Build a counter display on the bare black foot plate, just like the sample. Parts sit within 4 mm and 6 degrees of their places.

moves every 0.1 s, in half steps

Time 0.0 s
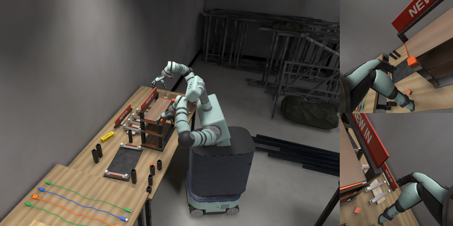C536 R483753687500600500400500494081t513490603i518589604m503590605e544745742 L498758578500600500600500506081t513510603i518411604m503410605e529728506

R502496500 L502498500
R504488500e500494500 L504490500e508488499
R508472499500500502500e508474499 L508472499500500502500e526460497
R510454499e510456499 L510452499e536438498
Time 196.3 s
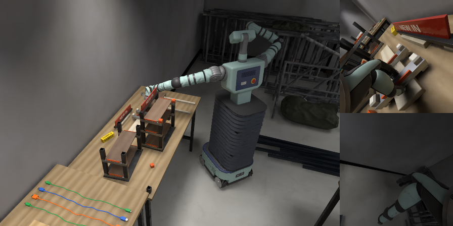C536 R674715845500600499458501591081t513490603i518589604m503590605e749699800 L451824699500600500534500594021t513477604i518444605m504443605e520745693

Lm500503499
Lt502485496i499512497m500505499
hold
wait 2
L502472502500504500500
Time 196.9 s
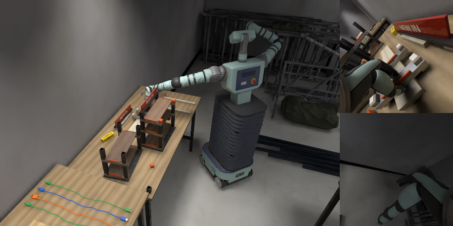C536 R675715845500600499458501591081t513490603i518589604m503590605e749699800 L451824699500600500534500594021t513477604i517445605m504444605e520745693

L499446512502510500500
L490428537502528500500
L482420564502548500500
L478422579504560500500
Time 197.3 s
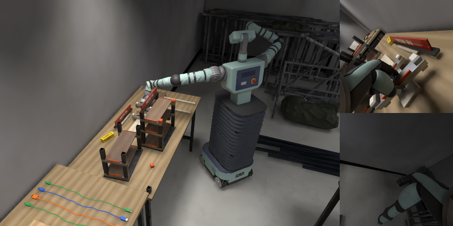C536 R674715845500600500458501591081t513490603i518589604m503590605e749699800 L449813704500600501548499588020t513477604i517445606m504444605e518735688

L474430583504564498500
L474434583502566498500
L474432583504566500500
L482426578504564500500
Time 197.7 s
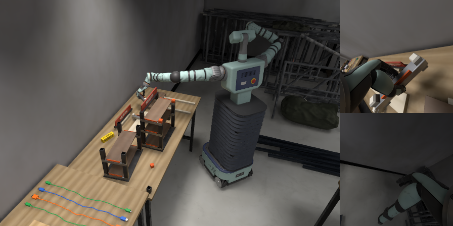C536 R674715845500600499458501591081t513490603i518589604m503590605e749699800 L442797725503600502587496550020t513477604i517445606m504444605e517730690

L491420573502564498500
L507412566502566498500
L518404559502566500500e501456486
L527398554502564500500e503452486
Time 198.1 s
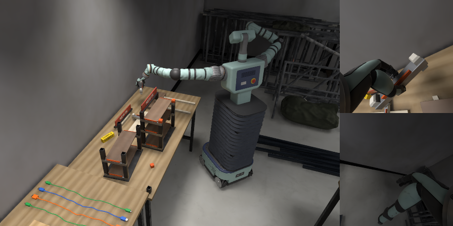C536 R674715845500600499458501591081t513490603i518589604m503590605e749700800 L442781739505600501599495509020t513477604i517445606m504444605e517722688

L533392551502564498500
L535390547502566498500
L539394546502566498500
L541398544502566498500
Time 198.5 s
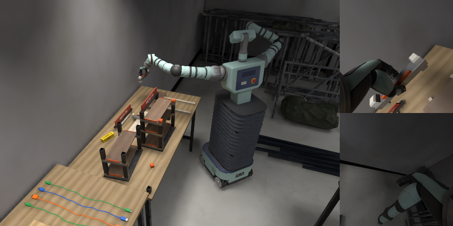C536 R675715845500600500458501591081t513490603i518589604m503590605e749699800 L448759750505600499592495460020t513477604i517445606m504444605e518714686

L544406538500564500500
L551418529502564502500
L555428523504566502500
L558436516504566500500
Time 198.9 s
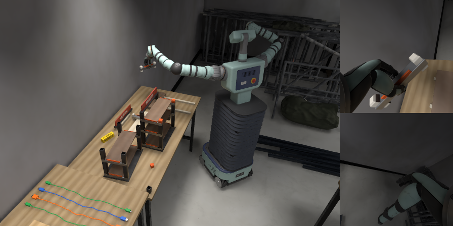C536 R674715845500600499458501591081t513490603i518589604m503590605e749699800 L459739758503600497557496418020t513477604i517445606m504444605e519711687

L560442514502564500500
L559448512504564502500
L557454510504560502500
L547462507504548500500
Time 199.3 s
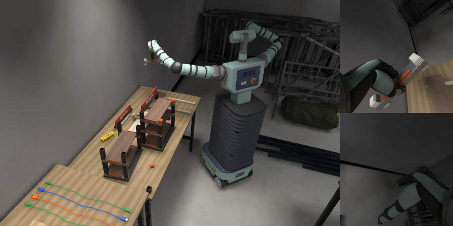C536 R674715845500600499458501591081t513490603i518589604m503590605e749699800 L471728761499600499513499401020t513477604i517445606m504444605e519710689

L534472503502534498500
L520484500502516498500
hold
hold
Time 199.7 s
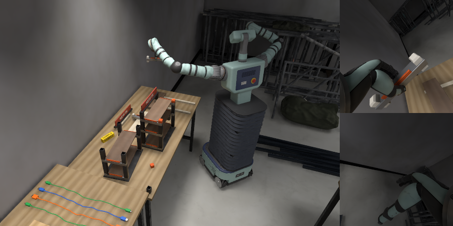C536 R674715845500600499458501591081t513490603i518589604m503590605e749699800 L475725762500600500498500400020t513477604i517445606m504444605e518710690

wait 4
L504496498
hold
hold
hold
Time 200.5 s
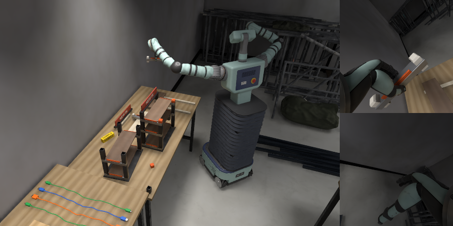C536 R674715845500600499458501591081t513490603i518589604m503590605e749699799 L475725762500600500498500400020t513477604i517445606m504444605e518710690

B498502500
B494506502
B490510503
B487515504
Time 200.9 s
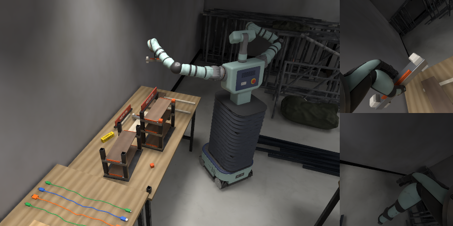C536 R673715842500600499458501591081t513490603i518589604m503590605e748699797 L474725757500600500499500400020t513477604i517445606m504444605e517710686

B483519505
B478523506
B475527507
B472530508
